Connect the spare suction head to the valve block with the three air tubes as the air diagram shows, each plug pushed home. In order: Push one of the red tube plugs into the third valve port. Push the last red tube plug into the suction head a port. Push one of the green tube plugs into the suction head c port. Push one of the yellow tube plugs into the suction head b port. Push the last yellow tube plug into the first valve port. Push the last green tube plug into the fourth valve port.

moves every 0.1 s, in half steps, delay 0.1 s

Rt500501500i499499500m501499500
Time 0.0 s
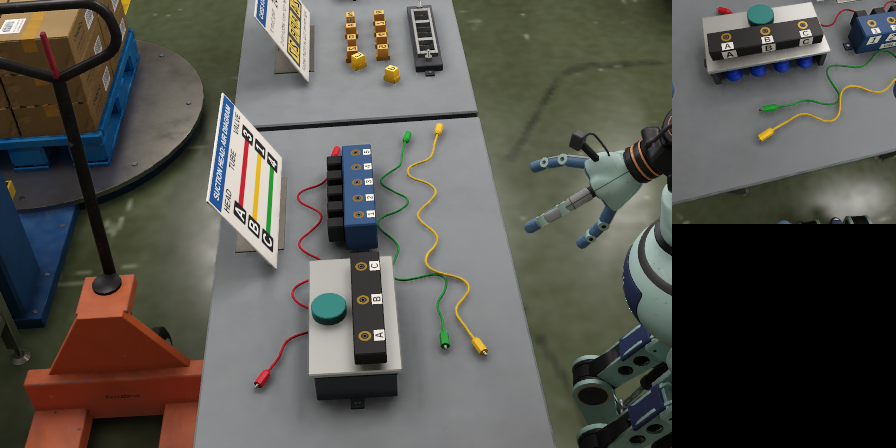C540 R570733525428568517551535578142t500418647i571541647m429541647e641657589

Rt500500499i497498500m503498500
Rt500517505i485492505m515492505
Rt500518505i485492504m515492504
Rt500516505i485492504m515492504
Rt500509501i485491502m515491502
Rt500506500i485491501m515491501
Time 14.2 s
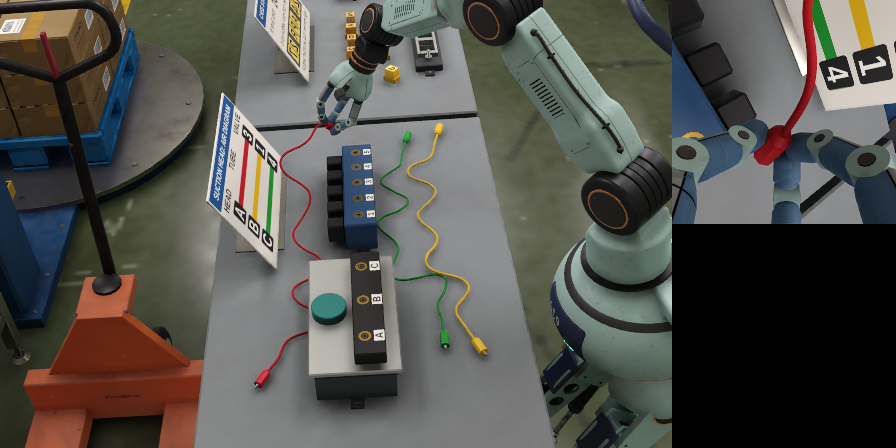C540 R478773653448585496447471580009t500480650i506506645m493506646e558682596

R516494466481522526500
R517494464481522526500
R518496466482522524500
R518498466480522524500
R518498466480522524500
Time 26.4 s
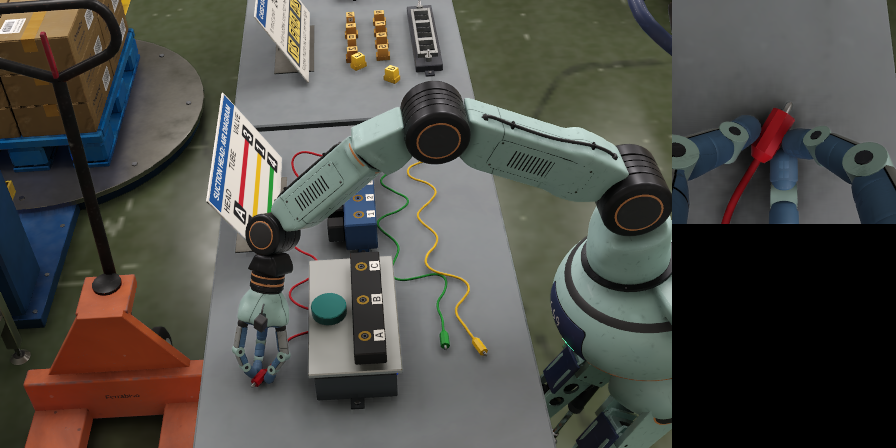C540 R443806513480584449412507547011t500475650i507504646m494504644e526704547

Rt500517496m504497499
Rt500519493m505494498
Rt500523490m506490497
Rt500524488m506487494
Rm506484492
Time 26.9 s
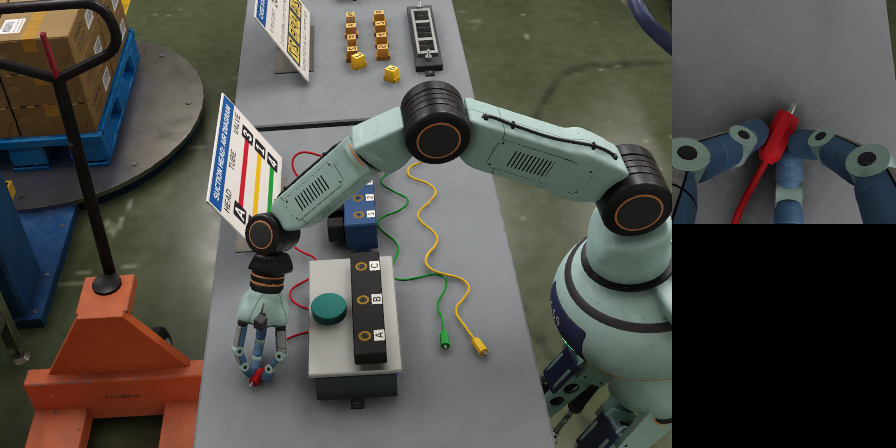C540 R443806513480584449412507547010t500480650i508507647m496507646e526704547

Rt500524487m507484492
R500502500m507484492
R498490500
R498474498
R500452498t500512496i493491495m500489497
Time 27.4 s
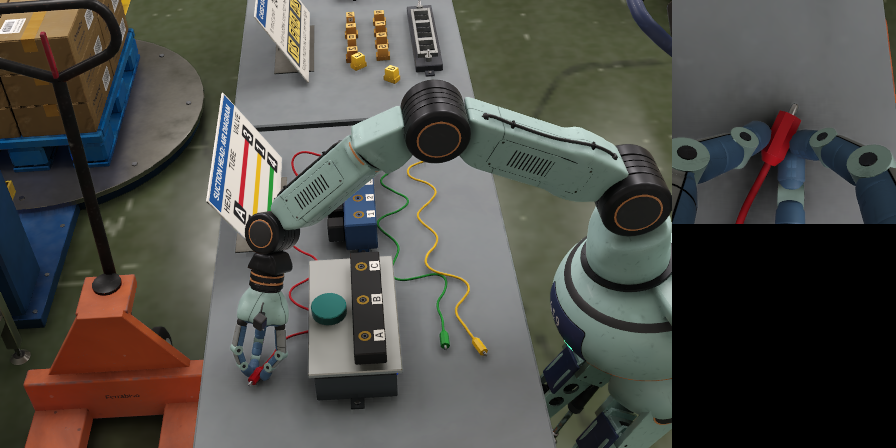C540 R442805513480584449412507547010t500482649i508508647m496508646e526703547

R500436500t500517494m502486495
R500422500t500519492m504485493
R498414500t500522490m507484492
R498418500t500523488m507484492
R500428500
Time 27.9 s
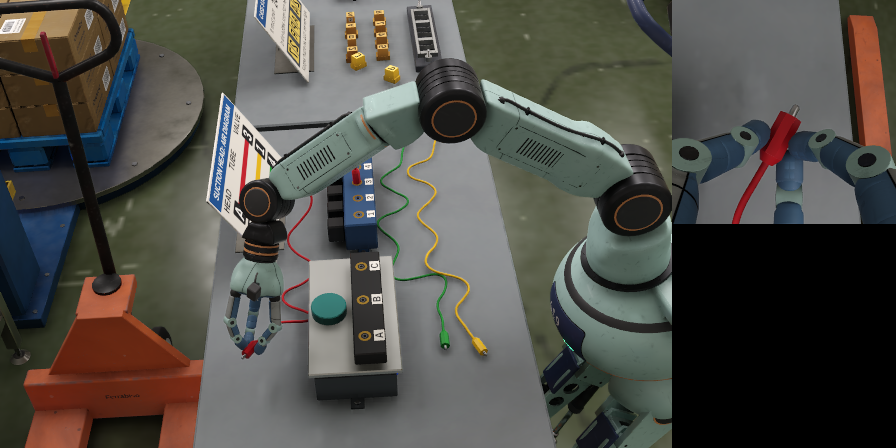C540 R442785513479584449412507547010t500481650i507508647m495508646e532694547

R500448500
R498464500
R498482500
R500494500
hold
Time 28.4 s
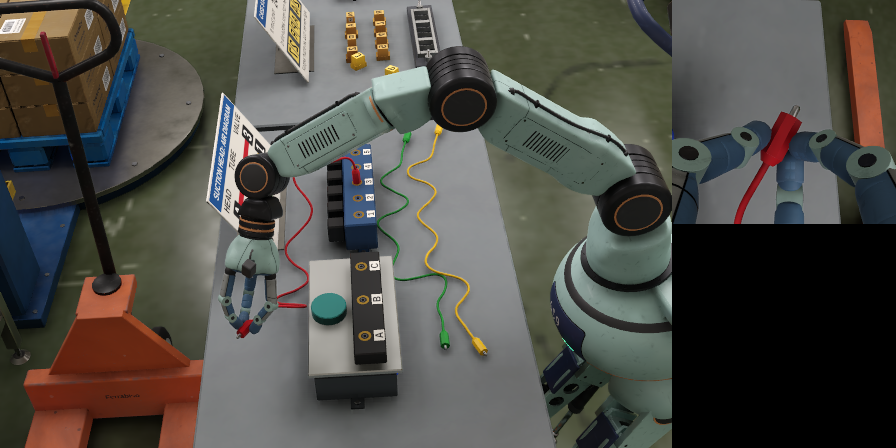C540 R442774513480584449412507547010t500482649i507508647m495508646e535689547

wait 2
B499499500
B491496500
B477490500
B464484501
B456481501
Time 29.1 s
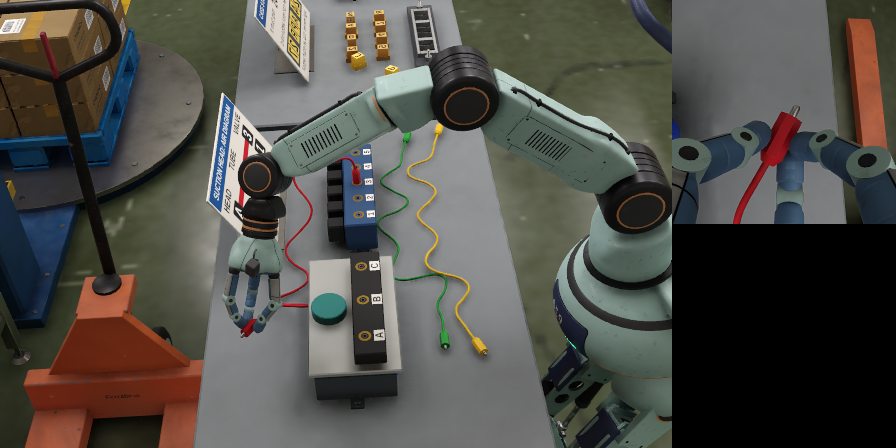C540 R445775515480584450412507547010t500482649i507508647m495508646e539689550

B454480501
B460483500
B473488500
B488495500
hold
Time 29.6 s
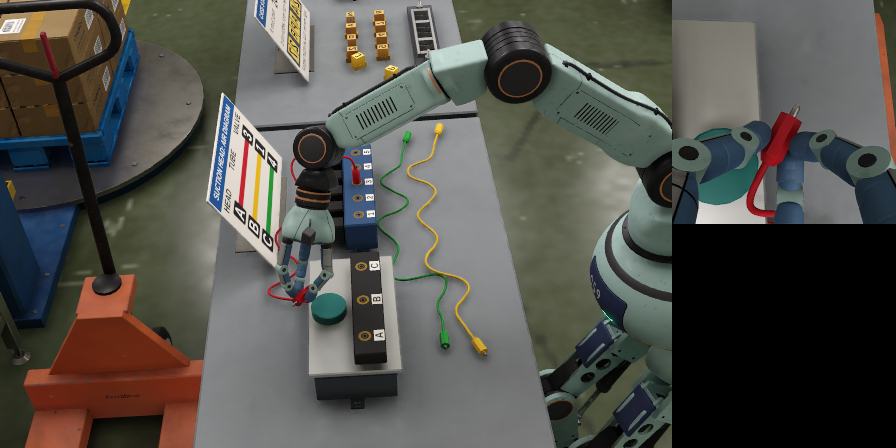C540 R467773530479583449412507547010t500482649i507508647m495508646e558689564

hold
hold
hold
hold
hold
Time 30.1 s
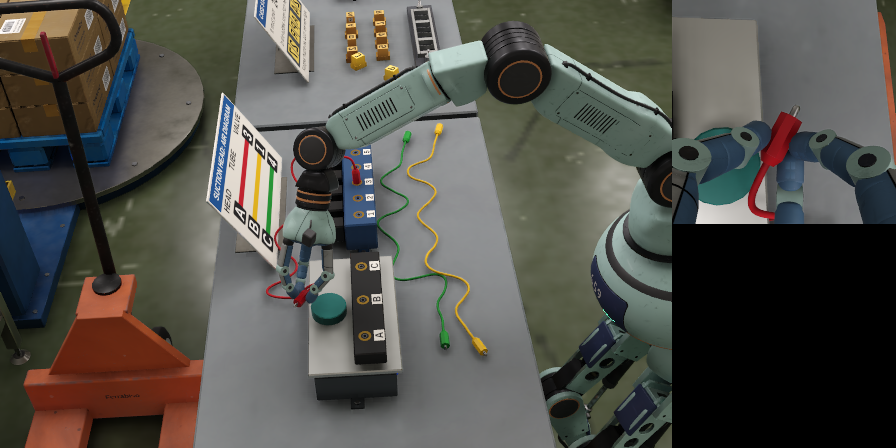C540 R466774529480584449412507547010t500482649i507508647m495508646e559689564

hold
R504496497509490506500
R506492497518480511500
R507490495523478514500
R509490492525476514500
